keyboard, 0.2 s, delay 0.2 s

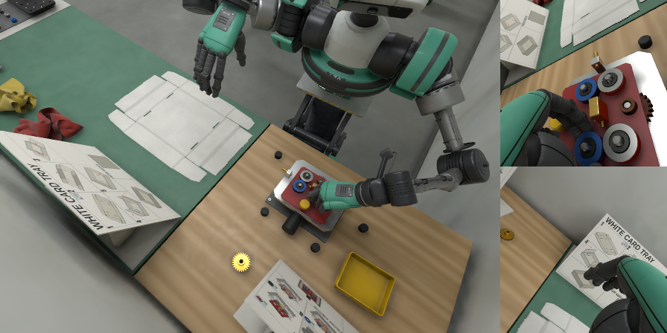R -39 407 464, 0 100 0, -54 0 -84, 96, tips 15 -12 123, 21 106 124, 4 106 125, -13 107 122, -28 104 102. L 233 671 263, 0 100 0, 96 0 -29, 34, tips 15 -22 124, 23 -71 125, 7 -71 125, -10 -41 64, -21 -40 58. Base. Camera 766, 2 87 49, 100 -3 0

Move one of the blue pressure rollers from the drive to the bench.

L> r15 x16 ring 0 0 -2 little 0 0 -2
